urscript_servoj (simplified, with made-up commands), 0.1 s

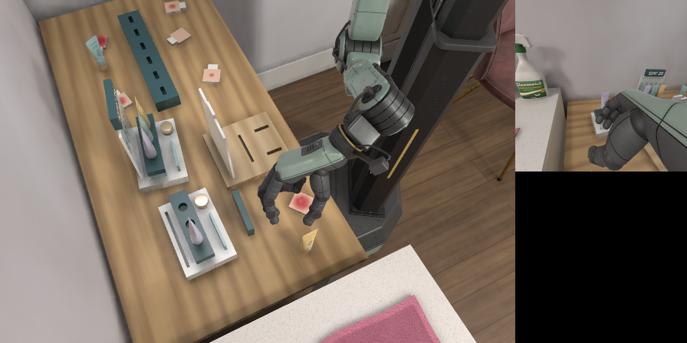R joints -91 3 123 -41 -95 88, 212 486 211, 5 51 -86, 100 -5 3, 45, tips 19 24 148, 31 88 150, 8 88 150, -13 49 79. Torso joints 717. Base. Camera 249 795 934, 5 -48 -88, -100 -10 0
servoj([-1.5821, 0.0530, 2.1383, -0.7092, -1.6580, 1.5420])
rq_move(155)
set_thumb([0.019, 0.024, 0.148])
set_index([0.031, 0.088, 0.150])
set_middle([0.008, 0.088, 0.150])
set_ring([-0.013, 0.049, 0.079])
set_torso([0.717])
set_base([0.000, 0.000, 0.0000])

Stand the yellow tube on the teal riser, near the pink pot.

servoj([-1.7133, 0.1073, 2.0108, -0.8620, -1.8106, 1.8117])
rq_move(156)
set_base([0.000, 0.000, 0.0003])
